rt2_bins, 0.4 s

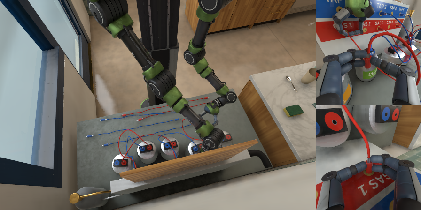R 607 208 249, 11 52 -85, -17 85 50, 6, tips 0 -11 127, 12 12 130, -12 13 131. L 438 201 253, 84 -52 -16, -54 -84 -5, 6, tips 0 12 126, 12 -11 130, -12 -13 130. Base. Camera 764 -106 1250, -46 4 -89, 14 99 -3

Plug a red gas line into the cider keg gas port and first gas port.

0 125 128 128 128 128 128 250 128 114 136 128 140 133 128 139 132 128 128 128 128 128 128 255 128 128 128 128 128 128 128 128 128 128 128 128
